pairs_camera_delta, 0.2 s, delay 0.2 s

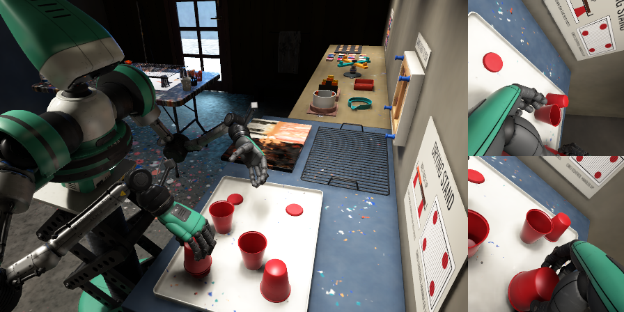R -95 218 736, 4 82 57, 95 15 -28, 48, tips 14 14 125, 21 77 126, 4 77 126, -12 70 122, -28 72 109. L 38 38 854, -31 52 -80, -81 -58 -6, 88, tips 15 5 124, 21 -98 126, 4 -98 125, -12 -99 122, -27 -95 107. Base. Camera 1480, -5 -85 -52

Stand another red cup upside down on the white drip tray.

R: position x=+0 y=+5 z=+3 rotation rx=-2.5 ry=-0.7 rz=-0.5 grip=-15 thumb thumb_x=+1 thumb_y=+7 thumb_z=-1 index index_x=+0 index_y=-5 index_z=-1 middle middle_x=+0 middle_y=-3 middle_z=-1 ring ring_x=+0 ring_y=+0 ring_z=+0 little little_x=+0 little_y=+0 little_z=+0 | L: position x=+0 y=+0 z=+0 grip=-1 thumb thumb_x=+0 thumb_y=+0 thumb_z=+0 index index_x=+0 index_y=+0 index_z=+0 middle middle_x=+0 middle_y=+0 middle_z=+0 ring ring_x=+0 ring_y=+0 ring_z=+0 little little_x=-1 little_y=-4 little_z=-2 | base forward=+0 left=+0 turn_left=+0.0
